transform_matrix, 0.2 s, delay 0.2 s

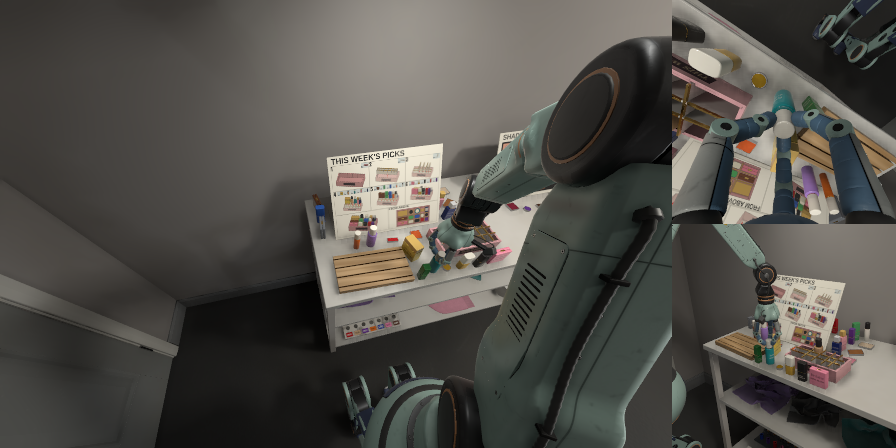R 329 -218 99, 0 0 -100, 0 100 0, 19, tips 0 -18 146, 16 9 147, -15 8 147. Base. Camera 49 191 693, 62 -16 -77, -25 -97 0
matrix: -1.000 -0.004 -0.004 0.329 -0.004 1.000 0.002 -0.218 0.004 0.002 -1.000 0.099; gripper: 0.019; thumb: 0.000 -0.018 0.146; index: 0.016 0.009 0.147; middle: -0.015 0.008 0.147
base: 0.000 0.000 0.000

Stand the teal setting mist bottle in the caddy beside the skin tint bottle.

matrix: -1.000 0.000 -0.001 0.342 0.000 1.000 -0.001 -0.242 0.001 -0.001 -1.000 0.180; gripper: 0.004; thumb: 0.000 -0.010 0.142; index: 0.004 0.003 0.141; middle: -0.004 0.002 0.141
